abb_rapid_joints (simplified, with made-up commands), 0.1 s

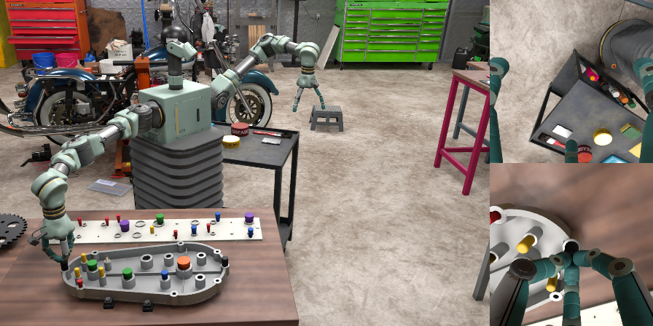R joints 80 74 -69 37 -138 115 -67, 368 -752 1082, 2 -1 -100, -99 17 -2, 3, tips 0 -9 146, 10 5 146, -7 5 145. L joints -17 130 22 94 -86 106 -107, 412 440 1298, 0 0 -100, 0 -100 0, 142, tips 0 82 147, 71 -41 147, -71 -41 147. Torso joints 483. Base. Camera 1482 -1203 1909, -60 68 -42, 75 66 1
T_ROB_R: MoveAbsJ [80.3,74.4,-69.4,36.9,-138.1,114.7,-66.7], v10, fine, tool0;
T_ROB_R: g_MoveTo 2.8;
T_ROB_R: Set_thumb [0.0,-8.7,146.2];
T_ROB_R: Set_index [10.2,5.1,145.6];
T_ROB_R: Set_middle [-6.7,4.5,145.3];
T_ROB_L: MoveAbsJ [-17.4,129.6,22.0,93.7,-86.4,106.3,-107.0], v10, fine, tool0;
T_ROB_L: g_MoveTo 142.1;
T_ROB_L: Set_thumb [0.0,82.0,146.6];
T_ROB_L: Set_index [71.1,-41.0,146.5];
T_ROB_L: Set_middle [-71.1,-41.0,146.5];
Set_torso [482.7];
Set_base [0.0,0.0,0.0];

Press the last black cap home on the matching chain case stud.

T_ROB_R: MoveAbsJ [81.3,72.5,-70.5,32.7,-138.9,115.2,-69.3], v200, fine, tool0;
T_ROB_R: g_MoveTo 0.1;
T_ROB_R: Set_thumb [0.0,-1.9,143.5];
T_ROB_R: Set_index [1.9,1.6,143.0];
T_ROB_R: Set_middle [-0.6,0.6,141.9];
T_ROB_L: MoveAbsJ [-17.8,130.1,22.4,93.5,-86.1,106.4,-106.7], v20, fine, tool0;
Set_torso [481.7];
Set_base [0.2,0.0,0.0];
